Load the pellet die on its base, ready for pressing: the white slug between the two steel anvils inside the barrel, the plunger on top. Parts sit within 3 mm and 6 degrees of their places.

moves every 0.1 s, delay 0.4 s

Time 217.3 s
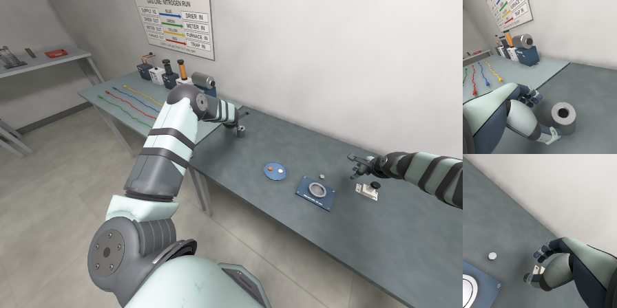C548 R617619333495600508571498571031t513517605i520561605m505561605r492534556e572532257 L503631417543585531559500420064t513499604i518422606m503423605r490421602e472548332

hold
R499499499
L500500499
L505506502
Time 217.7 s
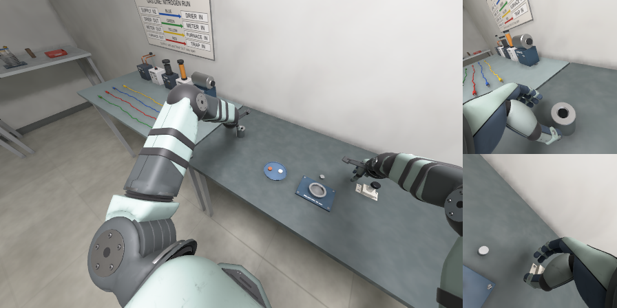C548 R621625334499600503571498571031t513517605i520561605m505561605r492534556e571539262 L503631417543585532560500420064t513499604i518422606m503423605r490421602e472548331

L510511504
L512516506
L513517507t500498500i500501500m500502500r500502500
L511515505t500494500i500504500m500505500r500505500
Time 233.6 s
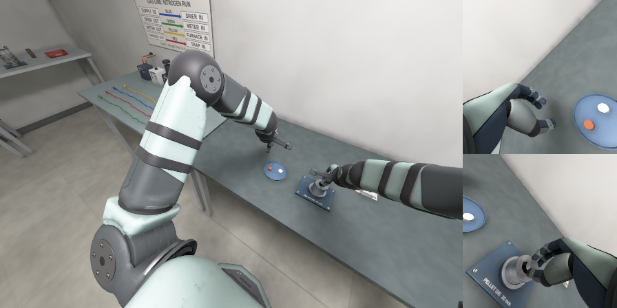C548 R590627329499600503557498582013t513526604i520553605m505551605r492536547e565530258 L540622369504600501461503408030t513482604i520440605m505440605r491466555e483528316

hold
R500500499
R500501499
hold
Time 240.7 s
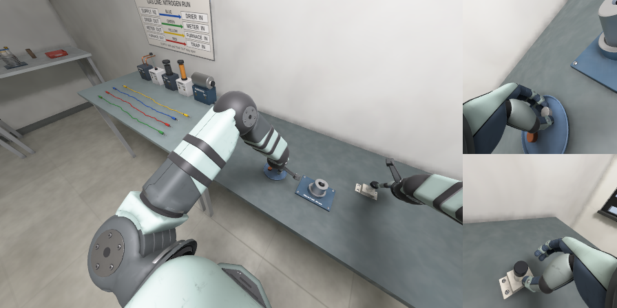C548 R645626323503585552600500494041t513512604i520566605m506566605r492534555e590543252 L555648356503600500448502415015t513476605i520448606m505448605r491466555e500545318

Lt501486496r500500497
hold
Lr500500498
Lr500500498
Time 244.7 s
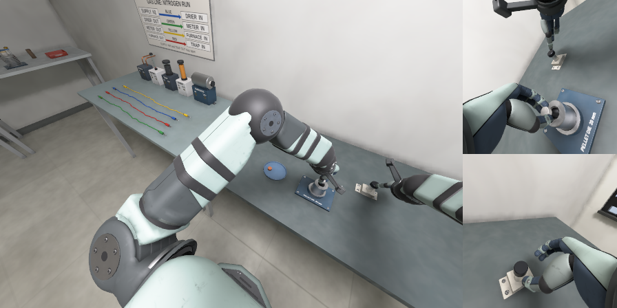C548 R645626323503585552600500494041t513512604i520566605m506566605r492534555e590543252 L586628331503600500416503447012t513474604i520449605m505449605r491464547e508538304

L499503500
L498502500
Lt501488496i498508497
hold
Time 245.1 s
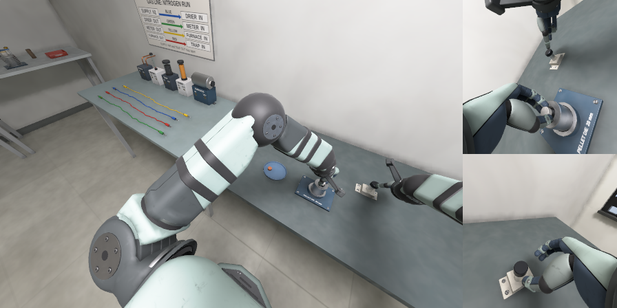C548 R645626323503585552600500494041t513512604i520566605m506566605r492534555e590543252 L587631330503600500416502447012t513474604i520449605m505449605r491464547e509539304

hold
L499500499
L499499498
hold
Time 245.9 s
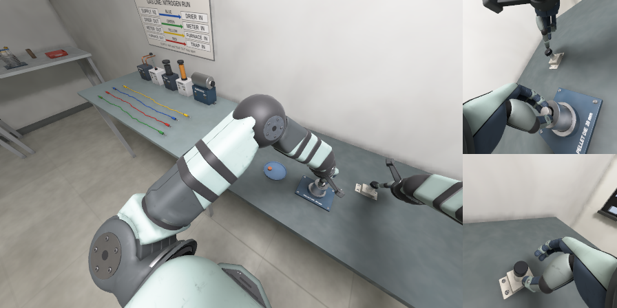C548 R645626323503585552600500494041t513512604i520566605m506566605r492534555e590543252 L587632330503600500416502447012t513474604i520450605m505449605r491464547e509540304

Lt500497500i500501500m500501500
Lt500499500i500499500m500499500
Lt500500499
Lt500501500i500499500m500499500
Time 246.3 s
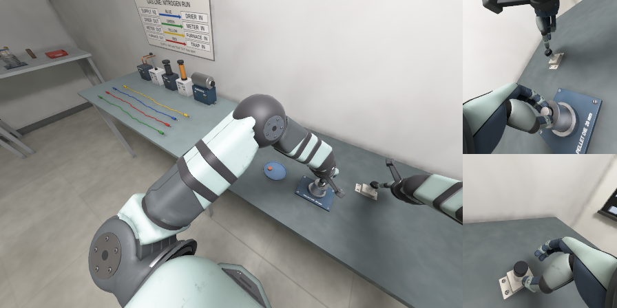C548 R645626323503585552600500494041t513512604i520566605m506566605r492534555e590543252 L587632330503600500416503447012t512475604i520450605m505449605r491464547e509540304

Lt500501500m500499500
Lt500503500i500497500m500497500
Lt500508500i500492500m500492500r500501502
Lt501509500r500501504
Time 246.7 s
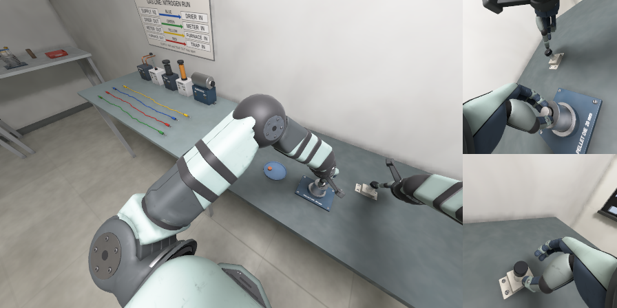C548 R645626323503585552600500494041t513512604i520566605m506566605r492534555e590543252 L587632330503600500416503447015t512475604i520448605m505448605r491464547e509540304

Lt501508500r500500505
Lr500501505
Lt500499500r500501504
L499498500t500497500r500501503
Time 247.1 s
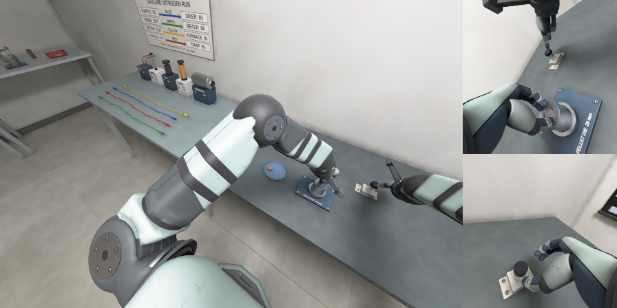C548 R645626323503585552600500494041t513512604i520566605m506566605r492534555e590543252 L587632330503600500416503447025t512480604i520443606m505442605r491465548e509540304

L496493500
L490487502r500500501
L478485506500498500500
L467486511500495500500
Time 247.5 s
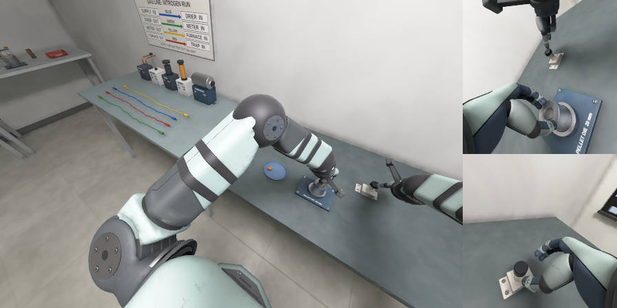C548 R645626323503585552600500494041t513512604i520566605m506566605r492534555e590543252 L587632330503600500416503447032t513484604i520440606m505439605r491466554e509540304

L457490514500492500500
L451493516500488500500
L450496517500486500500
L450498517500484500500
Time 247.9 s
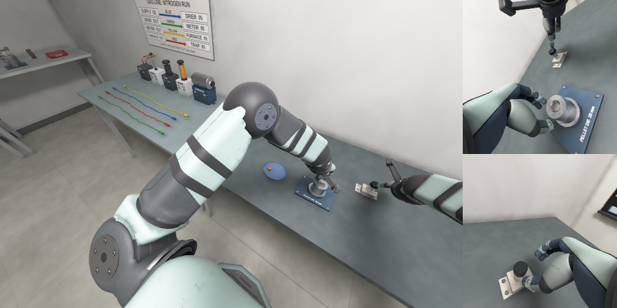C548 R645626323503585552600500494041t513512604i520566605m506566605r492534555e589543252 L581627332503600500417503445030t513482604i520440606m505439605r491466555e505535305

L450499516499483500500
L450500516499483500500
L452500516500482500500
L453501516500482501500
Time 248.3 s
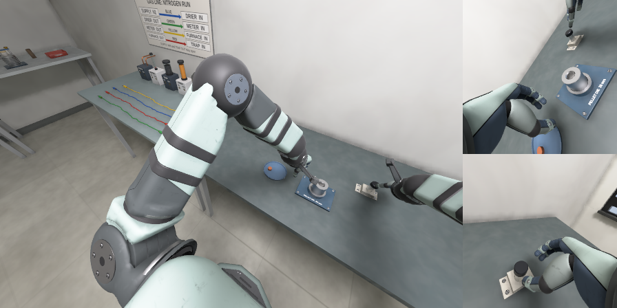C548 R645626323503585552600500494041t513512604i520566605m506566605r492534555e590543252 L561624339504600501428503430030t513482604i520440606m505439605r491466555e495527307

L454501515500482501500
L455501514500482500500
L457502514500482500500
L457502515500482500500
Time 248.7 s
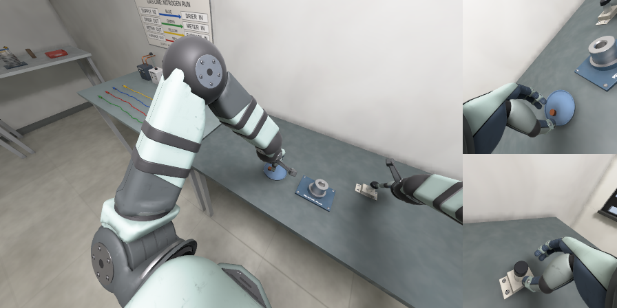C548 R645626323503585552600500494041t513512604i520566605m506566605r492534555e590543252 L540624346504600501449503414030t513482604i520440606m505439605r491466555e485522309

L457502514500482500500
L456502514500482500500
L456503514500482501500e485503508
L456503514500482501500
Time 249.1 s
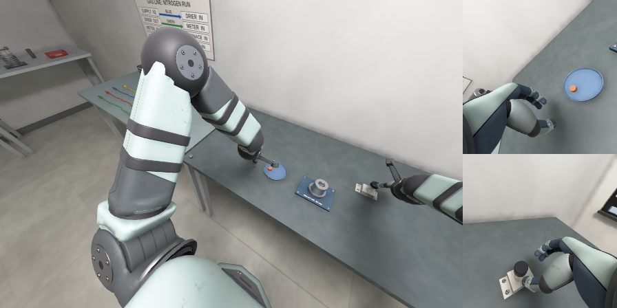C548 R645626323503585552600500494041t513512604i520566605m506566605r492534555e590543252 L521625352503600502474502403030t513482604i520440606m505439605r491466555e478520311

L455504514500482500500
L453504515500482500500
L452504516500483500500
L451504516500483500500
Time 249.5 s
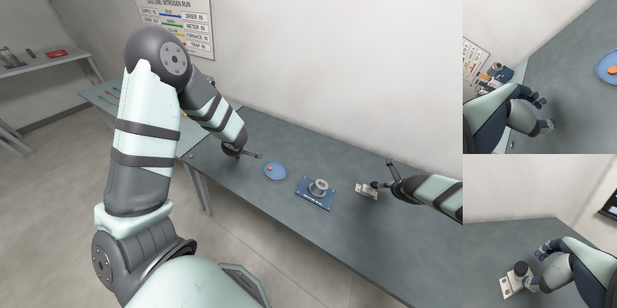C548 R645626323503585552600500494041t513512604i520566605m506566605r492534555e590543252 L502626359503600502501502400030t513482604i520440606m505439605r491466555e471520313

L451505516500483500500
L451506517500485500500
L451508516500486500500
L452509516501488501500
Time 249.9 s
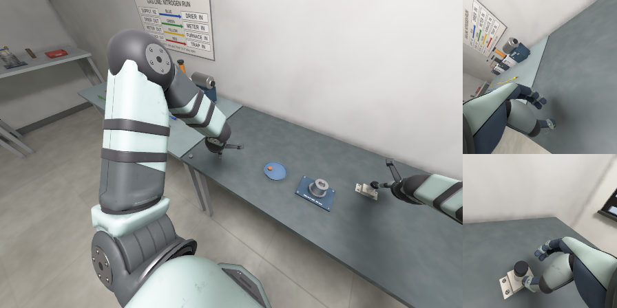C548 R645626323503585552600500494041t513512604i520566605m506566605r492534555e590543252 L481628366502600503528502404030t513482604i520440606m505439605r491466555e463521316

L454510515501493501500
L459512513500497500500
L470513509
L481514506
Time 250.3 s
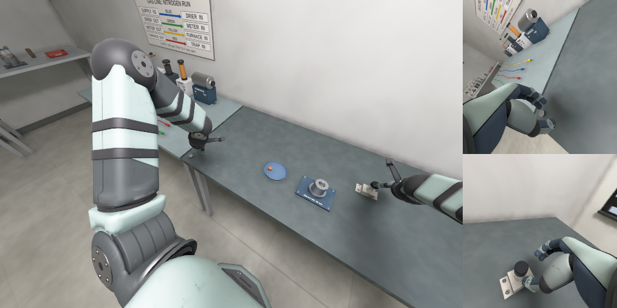C548 R645626323503585552600500494041t513512604i520566605m506566605r492534555e590543252 L460632373502600503549502413030t513482604i520440606m505439605r491466555e453525319

L492510502
L498506500
L500502499
hold
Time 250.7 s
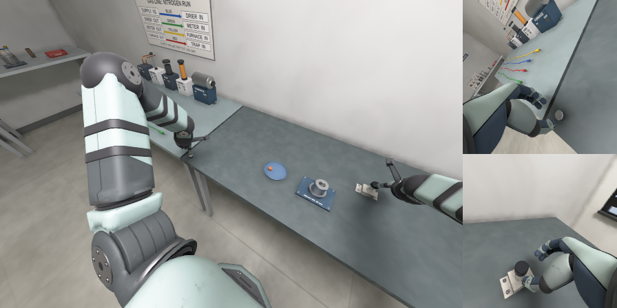C548 R645626323503585552600500494041t513512604i520566605m506566605r492534555e591543252 L445638378502600503553501415030t513482604i520440606m505439605r491466555e444530322

hold
hold
hold
L502499498
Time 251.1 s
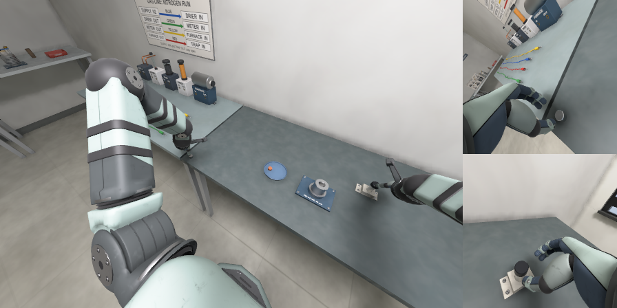C548 R645626323503585552600500494041t513512604i520566605m506566605r492534555e590543252 L443641379501600503553502415030t513482604i520440606m505439605r491466555e443533324

hold
L501499498
hold
hold
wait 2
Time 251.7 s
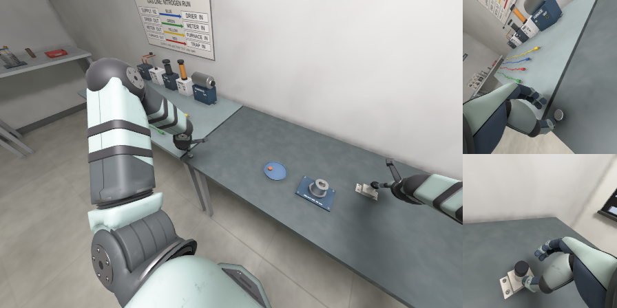C548 R645626323503585552600500494041t513512604i520566605m506566605r492534555e590543252 L443641379501600503553502415030t513482604i520440606m505439605r491466555e443533324

hold
L503504499
L506509499
L505512499
L503513500t500499500i500503500m500502500e502513508
L501512499t500495500i500506500m500505500
L500508498i500506500
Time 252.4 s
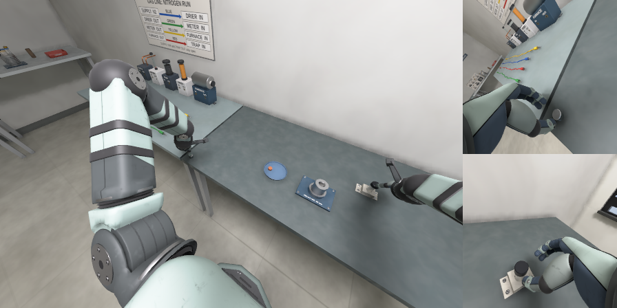C548 R645626323503585552600500494041t513512604i520566605m506566605r492534555e590543252 L444642379501600503553502415030t513482604i520440606m505439605r491466555e444533324

L500503499t499496500i500506500m500505500
L501500499t499496500i500506500m500505500
Lt500496500i500506500m500505500
Lt500496500m500505500
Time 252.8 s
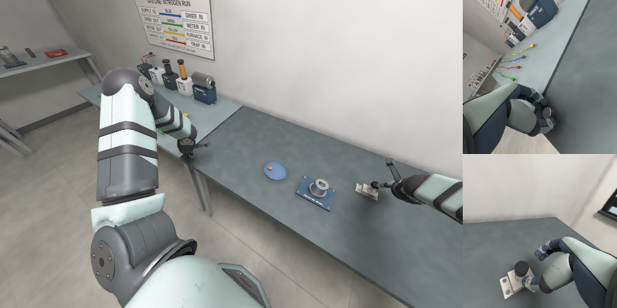C548 R645626323503585552600500494041t513512604i520566605m506566605r492534555e590543252 L445648379501600503553502415024t513480604i520444606m505442605r491466555e445538327

Lt500501500i499501499m500505500
Lt500497499i499504499m500501499
Lt501491497i499506498m500502498r500500499
Lt501488497i499506498m500502498r500500497
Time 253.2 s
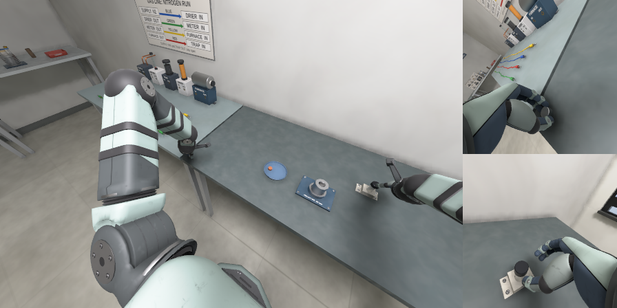C548 R645626323503585552600500494041t513512604i520566605m506566605r492534555e590543252 L446648379501600503553502415015t512476605i521449606m505448605r491466555e445539328

L500498499i499506498
L500490499m500504499r500500498
L502481498r500500498
L510472495i499507498r500500498
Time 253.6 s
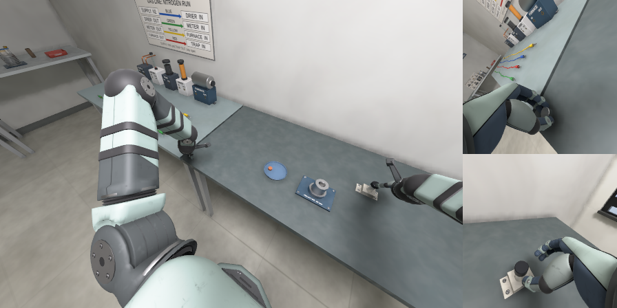C548 R645626323503585552600500494041t513512604i520566605m506566605r492534555e590543252 L446648379501600503553502415014t512476604i520450606m505449605r491466554e445539328

L519466491500501500500
L531467488500504500500t502490497m500504498r500499498
L540473485500509500500
L545479483500513500500
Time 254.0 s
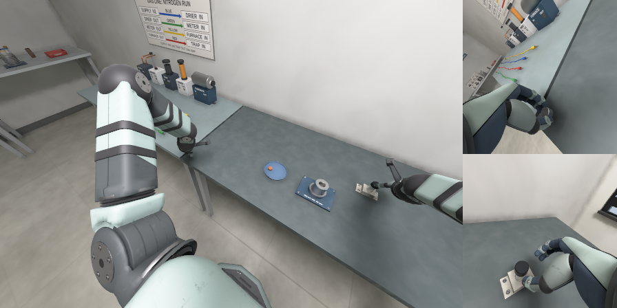C548 R645626323503585552600500494041t513512604i520566605m506566605r492534555e590543252 L446643379501600503553502415013t512476604i521450606m505449605r491466551e445536326

L547484483500515500500r500499498
L546488483500517500500
L545490483500518500500
L543492484500518500500
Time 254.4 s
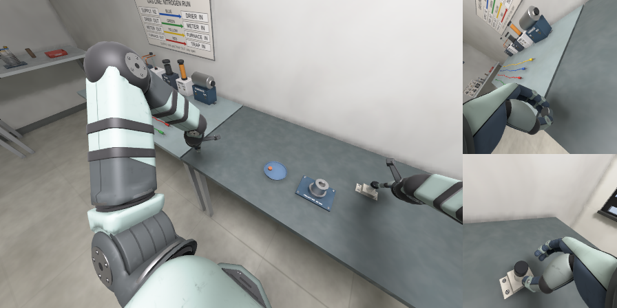C548 R645626323503585552600500494041t513512604i520566605m506566605r492534555e590543252 L461631374502600503545502410013t512476604i521451606m505449605r491465549e450526320

L541494484500518500500e512497498
L541495484500518500500e510498499
L538495485500518500500
L538496486500518500500
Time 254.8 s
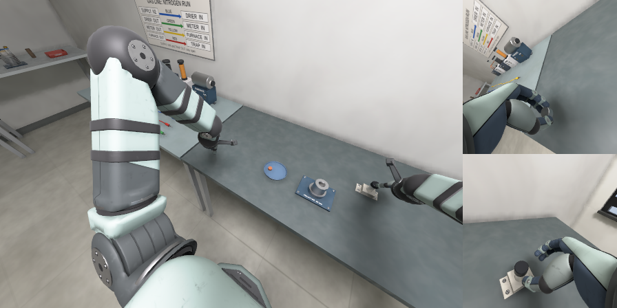C548 R645626323503585552600500494041t513512604i520566605m506566605r492534555e590543252 L481626367502600502520502402013t512476604i521451606m505449605r491464547e457520315

L538496486500518499500t503489498
L538497486500518499500
L537497486500518500500
L537497486500517500500
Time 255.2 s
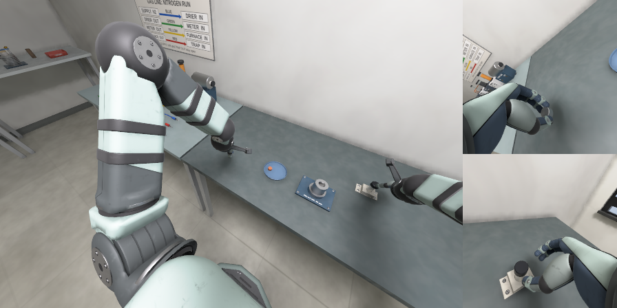C548 R645626323503585552600500494041t513512604i520566605m506566605r492534555e590543252 L498624361502600502493502400013t512476604i521451606m505449605r491464547e462519313

L538497485500518500500
L538498485500518500500
L539498485501517499500
L541499485500517499500
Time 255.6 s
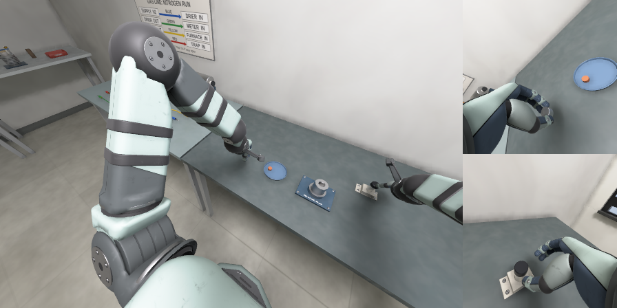C548 R645626323503585552600500494041t513512604i520566605m506566605r492534555e590543252 L515623355503600501466502406013t513475605i521450606m505450605r491464547e467519313

L542498484500518500500
L545499483500518500500
L547499483500518499500
L548500482500517499500
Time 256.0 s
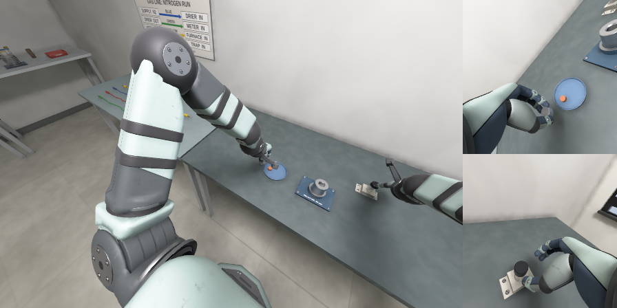C548 R645626323503585552600500494041t513512604i520566605m506566605r492534555e590543252 L532623349503600500443502418013t513475605i521450606m505450605r491464547e473520312

L547501482500514500500
L548502482500510500500
L548502482500506499500
L545503482
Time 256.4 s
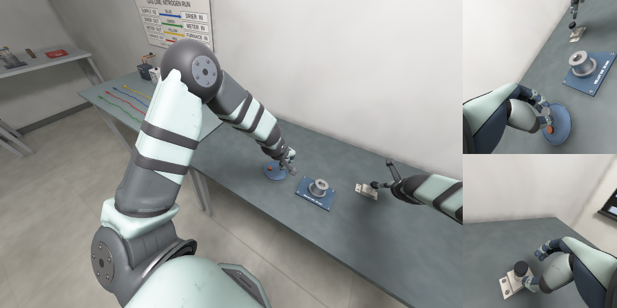C548 R645626323503585552600500494041t513512604i520566605m506566605r492534555e590543252 L553623342503600499423502437013t513475605i521450606m505450605r491464547e483524312

L541504484
L531506488
L522507491
L510506496
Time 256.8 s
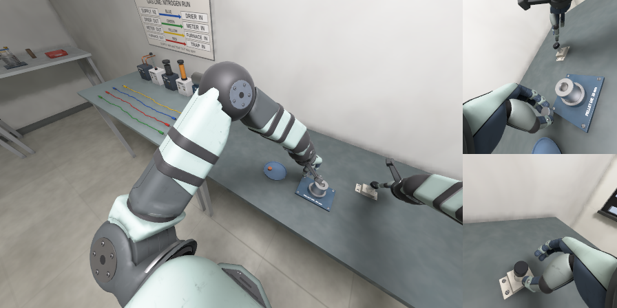C548 R645626323503585552600500494041t513512604i520566605m506566605r492534555e590543252 L576624334503600499415502448013t513475605i521450606m505450605r491464547e499532308

L503504499
hold
L498500500
L498500499
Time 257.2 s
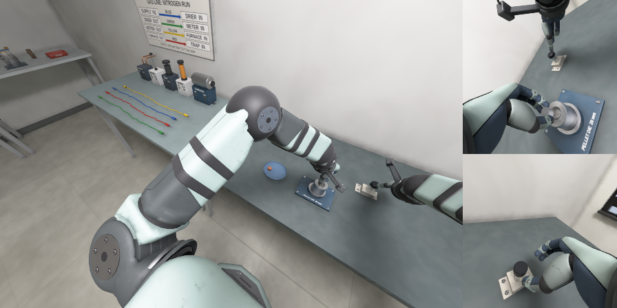C548 R645626323503585552600500494041t513512604i520566605m506566605r492534555e589543252 L587627330503600499415502448013t513475605i521450606m505450605r491464547e507537305

hold
hold
hold
hold
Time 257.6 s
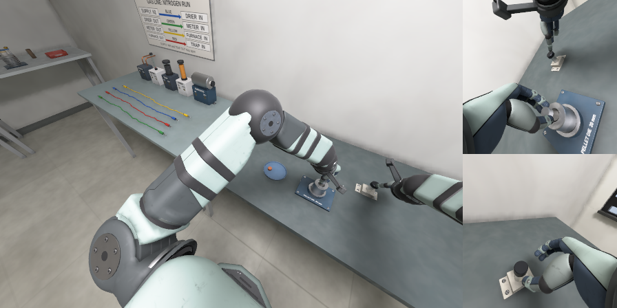C548 R645626323503585552600500494041t513512604i520566605m506566605r492534555e590543252 L587628330503600499415502447013t513475605i521450606m505450605r491464547e508538305

L498499500
L497499501i498507497m500503499
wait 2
Lt502489497
Li498508498
hold
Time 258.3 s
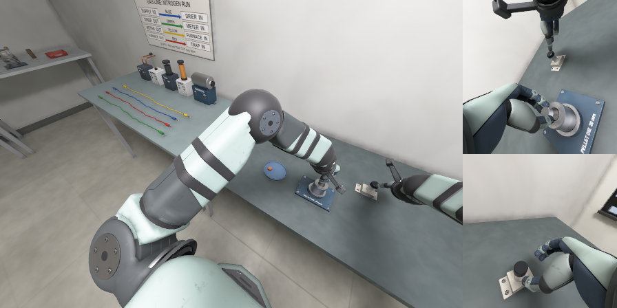C548 R645626323503585552600500494041t513512604i520566605m506566605r492534555e590543252 L587628331503600499415502447013t513475605i521450606m505449605r491464547e508538305

Lt502488497
hold
hold
L499504498t502488496
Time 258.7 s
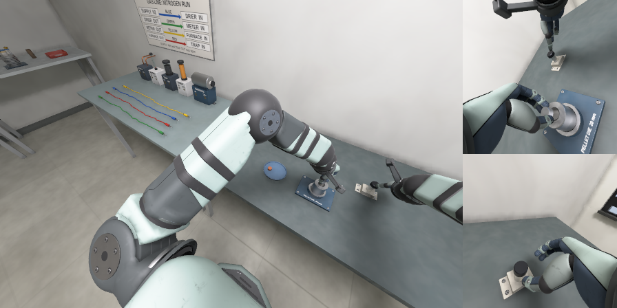C548 R645626323503585552600500494041t513512604i520566605m506566605r492534555e590543252 L587628331503600499415502447013t513475605i521450606m505449605r491464547e508538305

L500508497
L500508497
L499505499
L498503500
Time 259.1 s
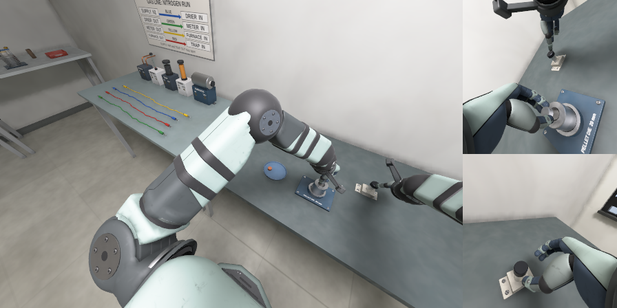C548 R645626323503585552600500494041t513512604i520566605m506566605r492534555e590543252 L587628331503600499415502447013t513475605i521450606m505449605r491464547e508538305

L498502500
hold
Lt502487496i497510496m500505498
hold
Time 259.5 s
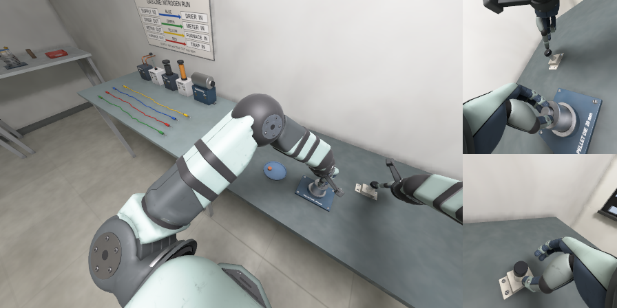C548 R645626323503585552600500494041t513512604i520566605m506566605r492534555e590543252 L587632330503600499415502447013t513475604i521450606m505449605r491464547e509540305

hold
L498501500m499504498
L498500500
hold
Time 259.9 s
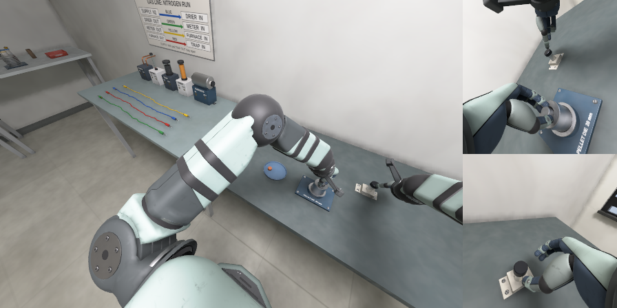C548 R645626323503585552600500494041t513512604i520566605m506566605r492534555e590543252 L587632330504600499415502447013t513475604i520450606m506449605r491464547e509540305

hold
Lt500493498i499505498m500502499
Lt499500500i500501500m501500500
Lt500501500i500499500m500499500
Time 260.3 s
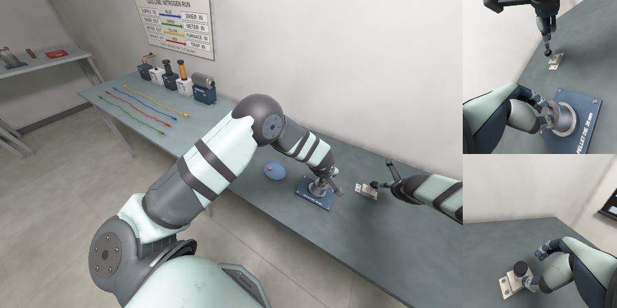C548 R645626323503585552600500494041t513512604i520566605m506566605r492534555e590543252 L587632330503600499415502448013t513475604i520450606m505450605r491464547e509540305

Lt500501500
Lt500501500m500499500
Lt500502500i500499500m500499500
Lt500506500i499495499m500495499
